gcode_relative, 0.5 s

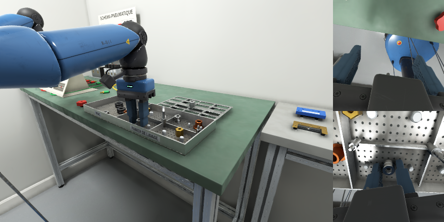R 423 -145 22, 0 0 -100, 26 -96 0, 27. L 342 296 99, 0 0 -100, 0 -100 0, 94. Base. Camera 131 -497 224, 72 60 -36, 64 -77 -2

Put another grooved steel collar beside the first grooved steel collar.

T1 G91 G1 X0.0 Y1.0 Z23.7
